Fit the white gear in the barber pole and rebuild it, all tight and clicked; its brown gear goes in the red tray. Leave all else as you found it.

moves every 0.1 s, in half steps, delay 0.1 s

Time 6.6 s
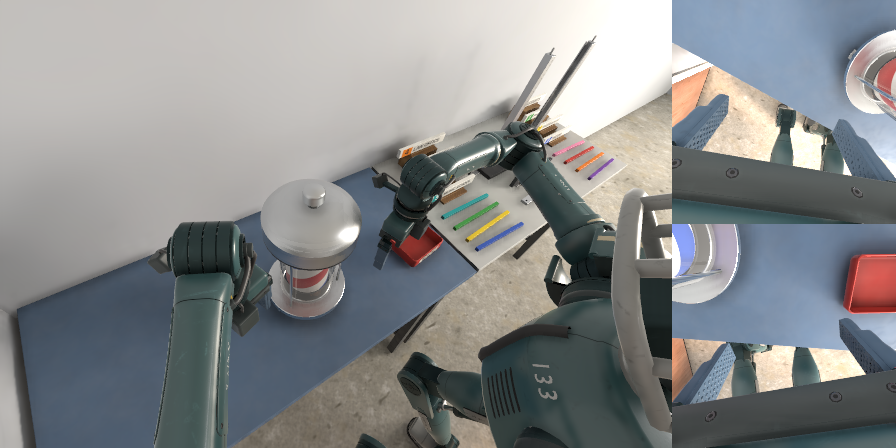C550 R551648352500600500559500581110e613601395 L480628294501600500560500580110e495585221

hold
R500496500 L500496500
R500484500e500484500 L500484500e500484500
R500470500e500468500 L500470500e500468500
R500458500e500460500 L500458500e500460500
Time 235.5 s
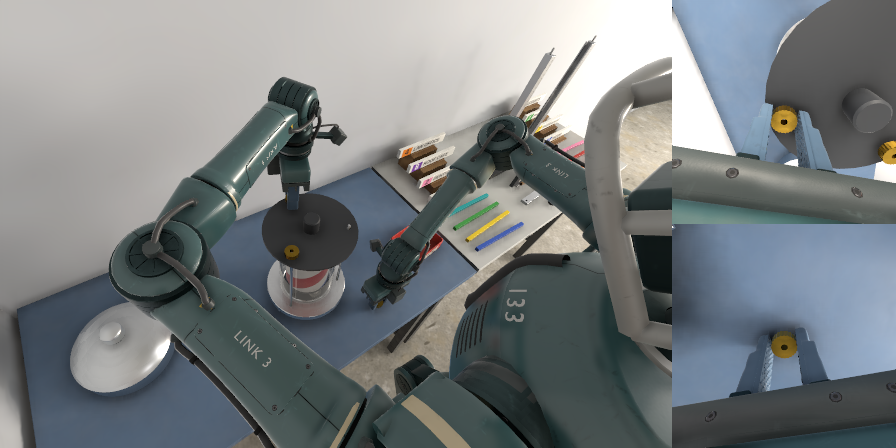C550 R552691340500600500582500557025e596591381 L495625361500600500521500402025e470577290

L500500498500540500495
L500500498500588500500
L500500498500614500500
L500500498498620500500
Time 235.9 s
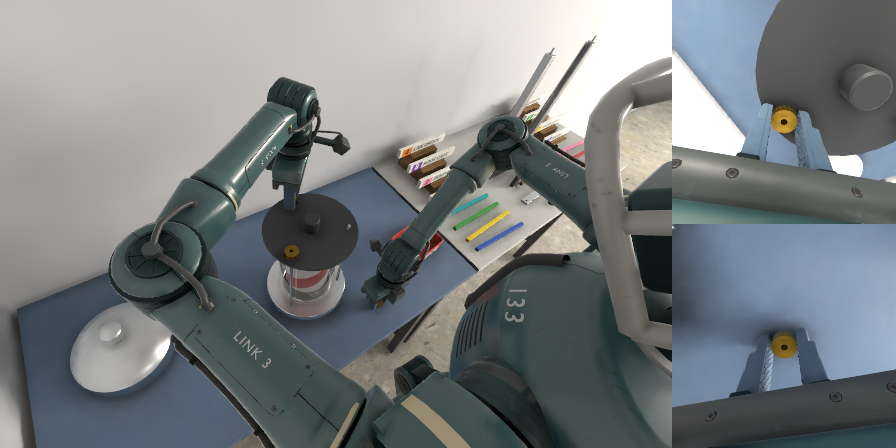C550 R552691340500600500582500557025e596591381 L495625361500600500468500405025e469578290

L500500498498620500500
L500500498500620500500
L500500498500620500500
L500500498500620502500
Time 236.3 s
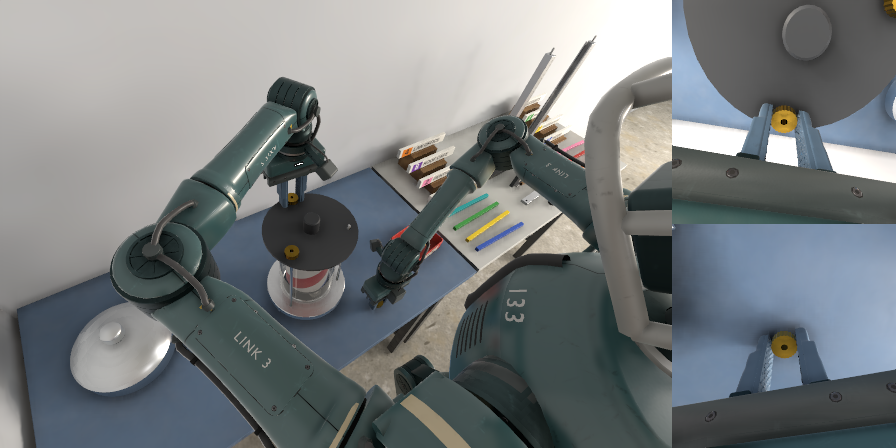C550 R552691340500600500582500557025e596591381 L495625361500600500406500466025e470578290

L500500498500620502500
L500500498498620500500
L500500498498620500500
L500500498500618502500
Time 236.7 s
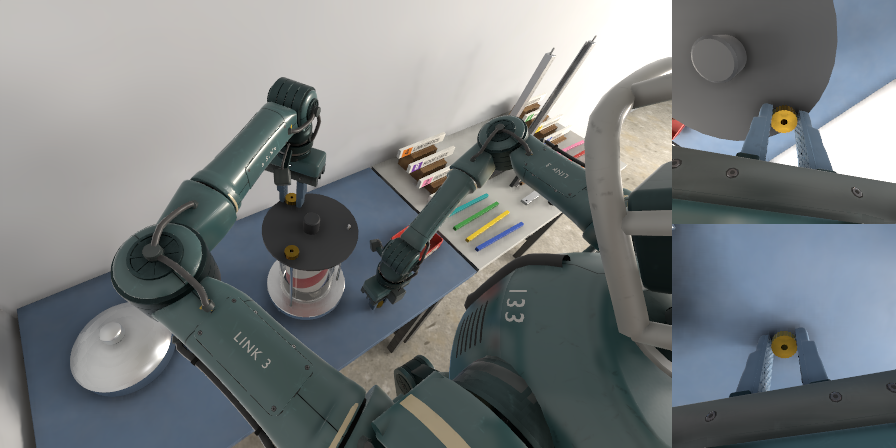C550 R552691340500600500582500557025e596591381 L495625361500600500415500553025e470578291

L498500499500618502500
L498500499498618500500
L498500499498618500500
L498500499500618500500
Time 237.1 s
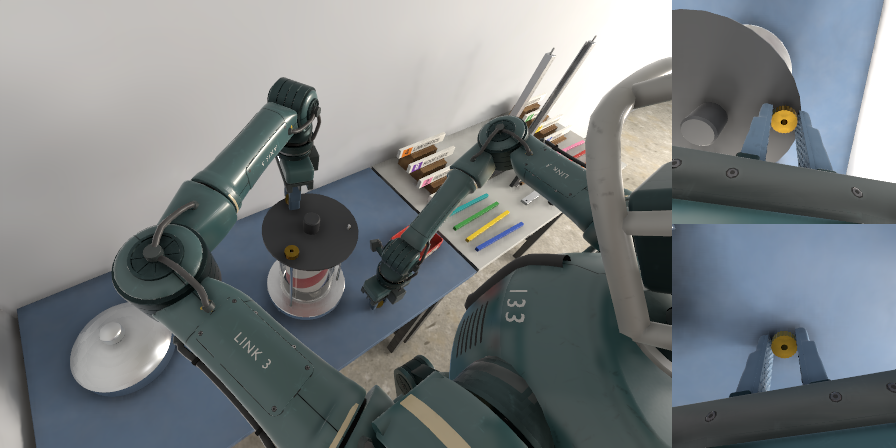C550 R552691340500600500582500557025e596591381 L495625361500600500489500599025e470579291

L498500499500616500500e498494499
L498500499500616502500
L498500499500618502500
L498500499499618502500
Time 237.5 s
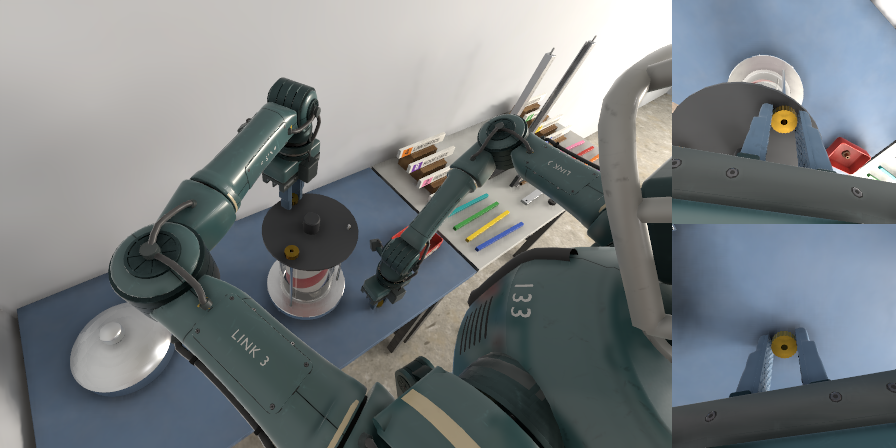C550 R552691340500600500582500557025e596590381 L495625361500600500562500579025e469578290

L498500499498618500500
L498500499498614500500
L500500498500576500500
L500500498500530502500
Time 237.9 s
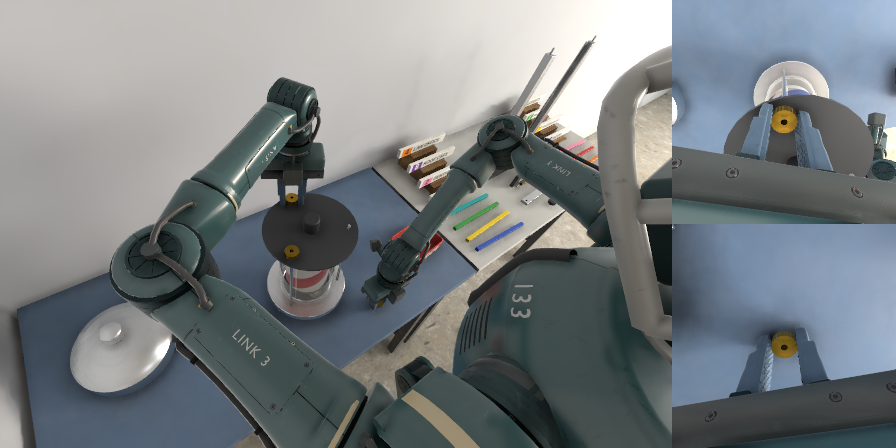C550 R552691340500600500582500557025e596590381 L495625361500600500600500503025e469578290

hold
hold
L498500499500500500510
L500500498500500500508
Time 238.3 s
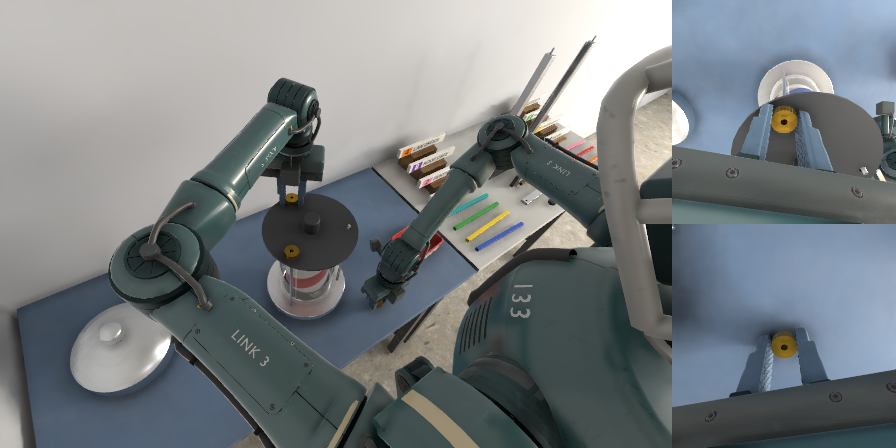C550 R552691340500600500582500557025e596590381 L495625361500600500600500499024e469578290

hold
hold
L500500502498480500500
L500500500500436500500
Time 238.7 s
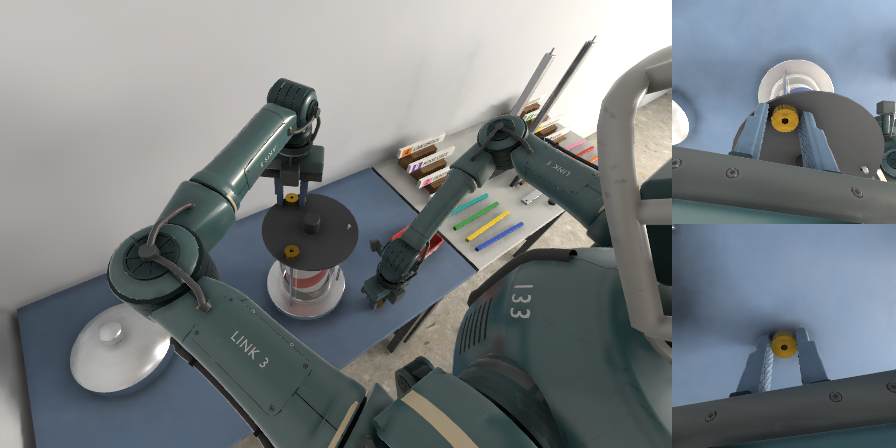C550 R552691340500600500582500557025e596590381 L495625361500600500600500501032e469578290

L500500500500398500500
L500500500500384500500
L500500500500384500500
L500502500502384500500
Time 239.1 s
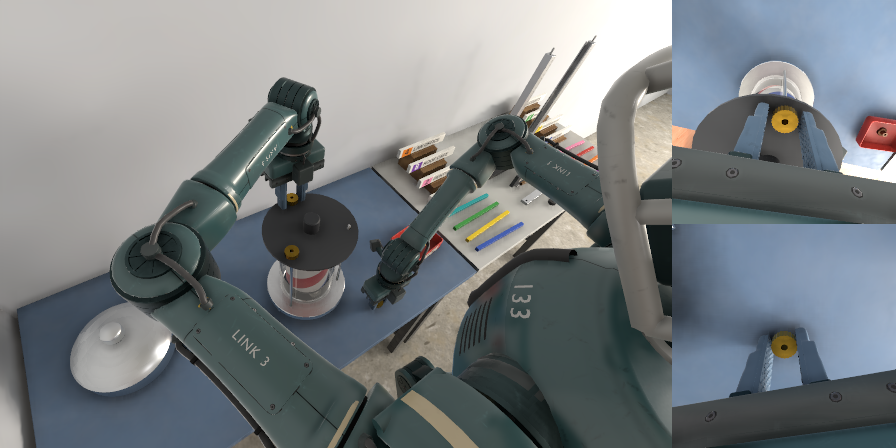C550 R552691340500600500582500557025e596590381 L495625361500600500564500577032e469578291

L500502500502382500500
L500500500500382498500
L500498500500382498500
L500500500500382500500
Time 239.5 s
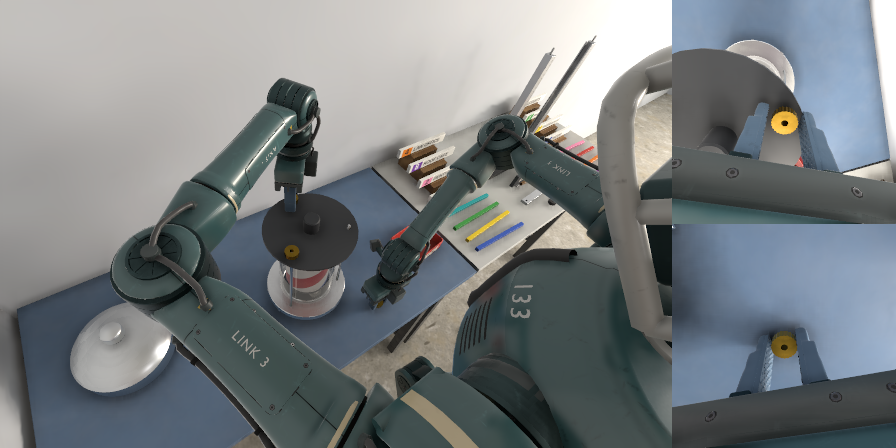C550 R552691340500600500582500557025e596590381 L495625361500600500491500600032e469579291

L500500500500384500500
L500500500500384500500
L500500500500382500500
L500500500502382500500
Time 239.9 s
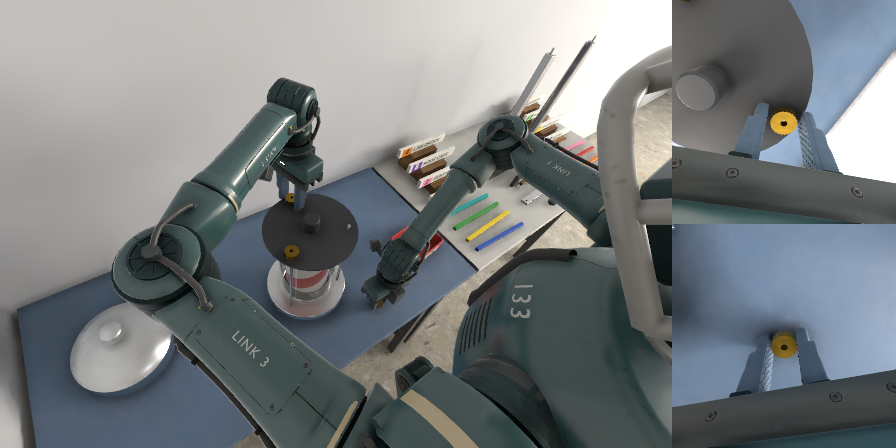C550 R552691340500600500582500557025e596590381 L495625361500600500411500546032e470579291

L500500500502382500500
L500500500500382500500
L500500500500384500500
L500500500500384500500
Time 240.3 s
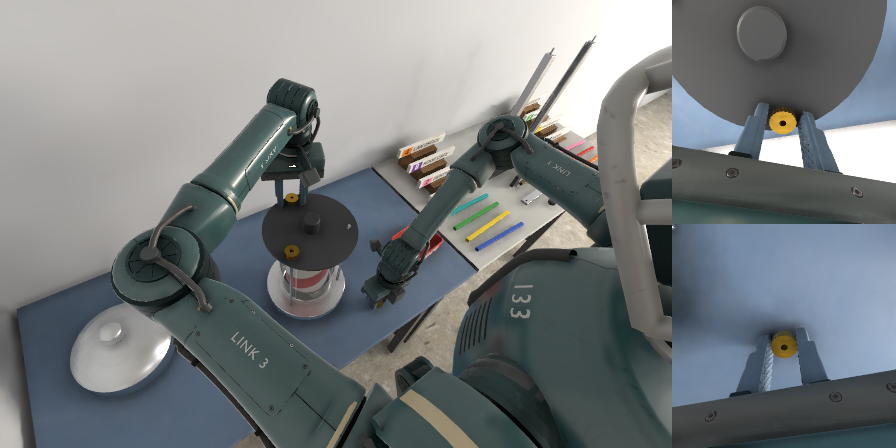C550 R552691340500600500582500557025e596590381 L495625361500600500408500460032e469579290

L500500500500382500500e498496500
L500500500500382500500
L500500500500402500487
L500500500500448500500
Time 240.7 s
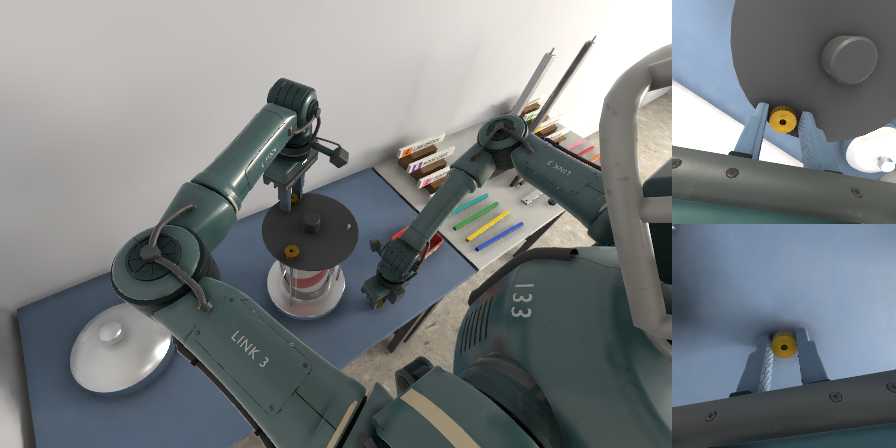C550 R552691340500600500582500557025e596590381 L495625361500600500469500405032e469579290

L500500500500484500500
hold
L500500498500518500500
L500500498500562500494
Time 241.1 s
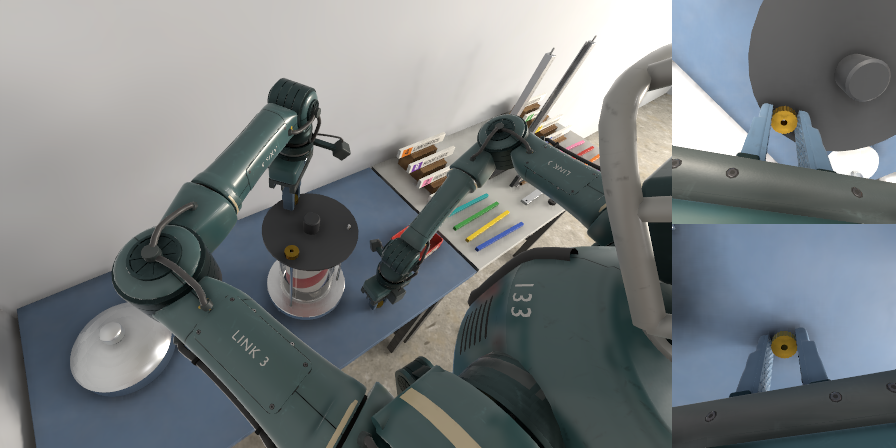C550 R552691340500600500582500557025e596590381 L495625361500600500471500404024e469579291

L500500498500600500500
L500500498500612500500
L500500498498614500500
L500500498498614500500
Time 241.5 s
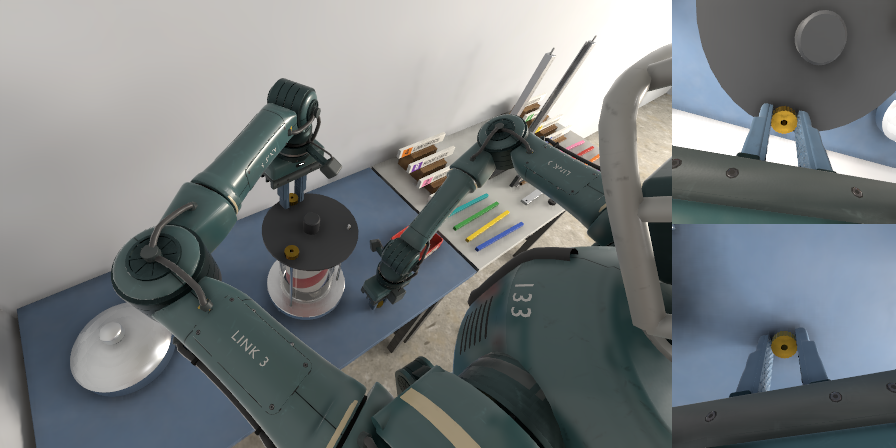C550 R552691340500600500582500557025e596590381 L495625361500600500412500453024e469579291

L500500498500614500500
L500500498500614502500
L500500498500614502500
L500500498498614500500
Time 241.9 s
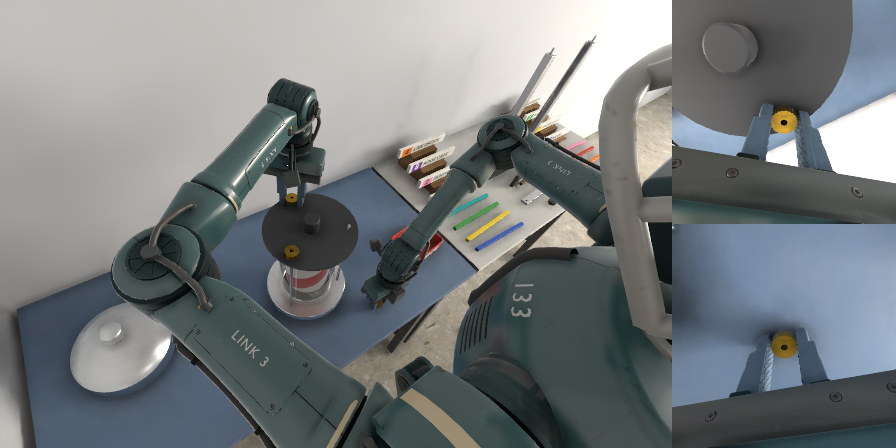C550 R552691340500600500582500557025e596590381 L495625361500600500407500537024e469579290

L500500498498612500500
L500500498500612500500
L500500498500612500500
L500500498500612500500
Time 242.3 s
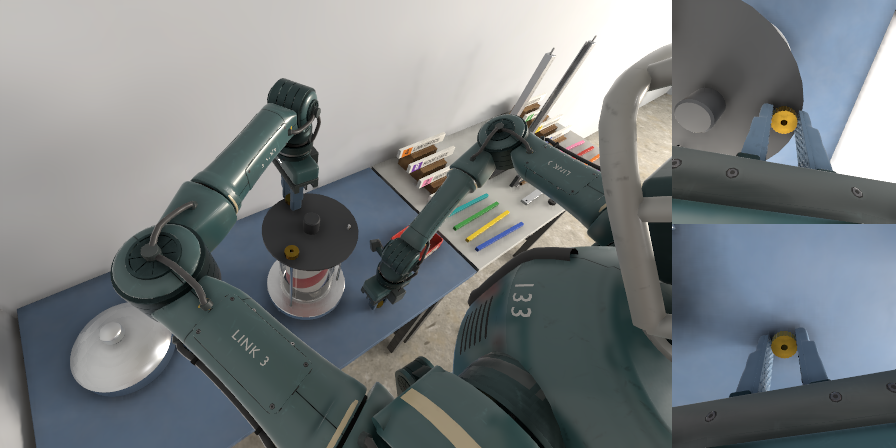C550 R552691340500600500582500557025e596590381 L495625361500600500457500590024e469579291

L500500498500612502500
L498500499500612502500
L500500498498606500500
L500500498498588500500
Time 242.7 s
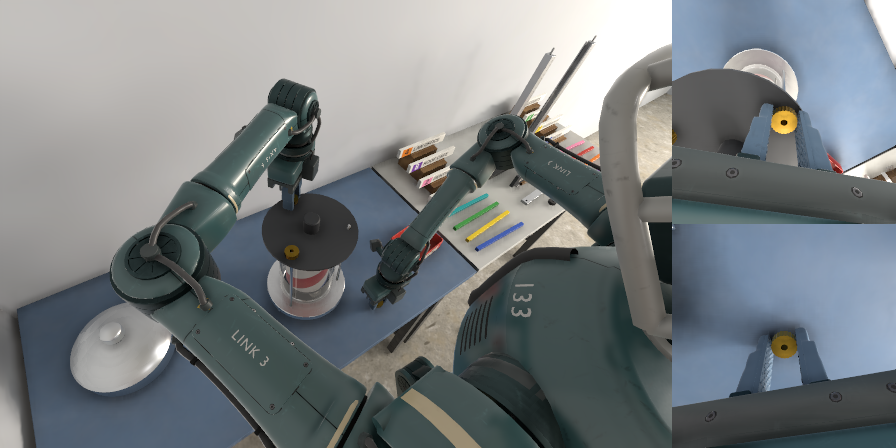C550 R552691340500600500582500557025e596590381 L495625361500600500547500588024e469578290

L500500498500574500500
L498500499500570500500
L498500499500570500500
L500500498500570500500
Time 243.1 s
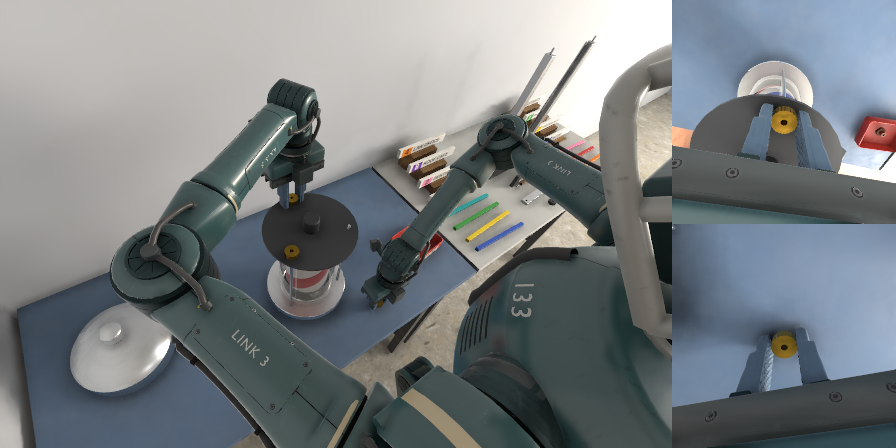C550 R552691340500600500582500557025e596590381 L495625361500600500583500556024e469578290

L500500498498570500500
L498500499499570502500
L498500500500558502500
L498500500500530500500
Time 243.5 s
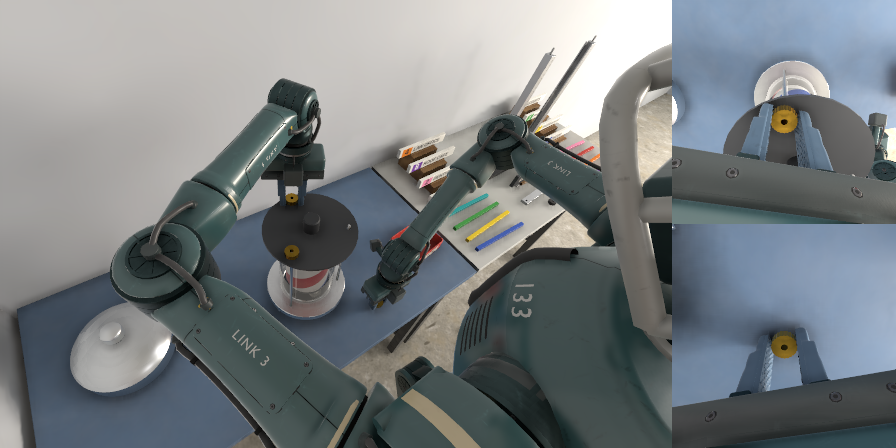C550 R552691340500600500582500557025e596590381 L495625361500600500600500504024e469578290

L500500500500512500500
L500500498500504500500
hold
R500490500500498500500 L500500498500500500516
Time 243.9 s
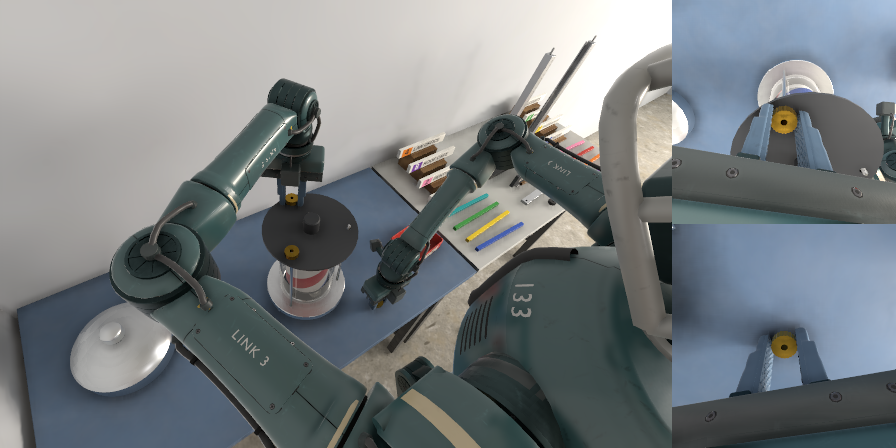C550 R552691340500600500582500557025e596590381 L495625361500600500600500500024e469578290

R500468500500494500500
R500440498500488500500
R500414498500478498500
R500396500500468498500 L500490500
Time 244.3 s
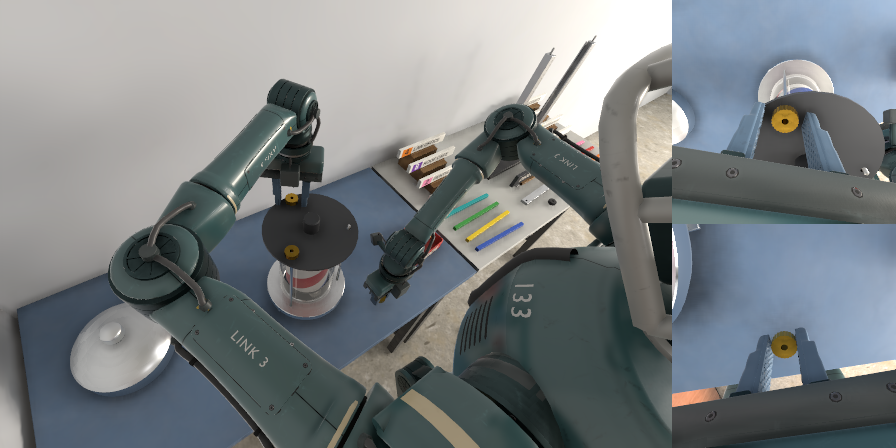C550 R552679340500600500576500565025e597581382 L495625361500600500600500500040e469578290

R500392500500464498500 L500466500500498500500
R500392498500464500500 L495450497500492500515
R496392499500464500500 L483454488500482500500
R490394502500464498500 L465470475500472500500
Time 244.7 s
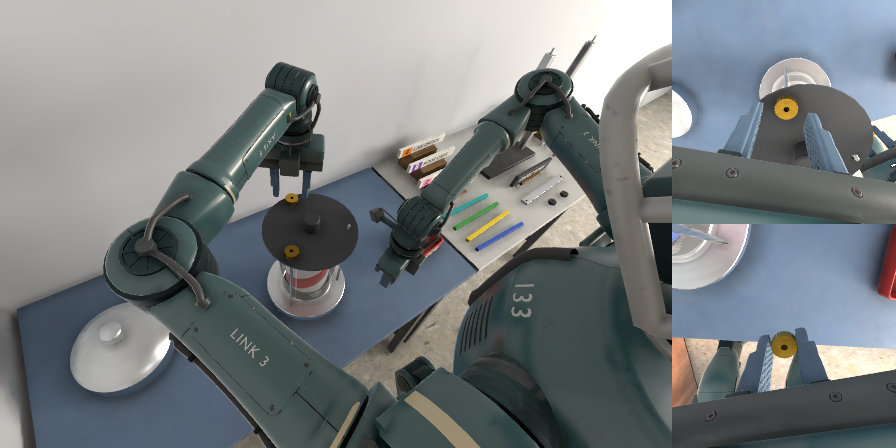C550 R551654340499600500555501583025e603564383 L493617359500600500600500507053e469574289

R484396504500464498500e518438488 L449490465500468500500
R477400505500464500500 L437510457500466500500
R469406507500464500500 L429524453500466500500
R457414510500464498500 L426534450500466500500
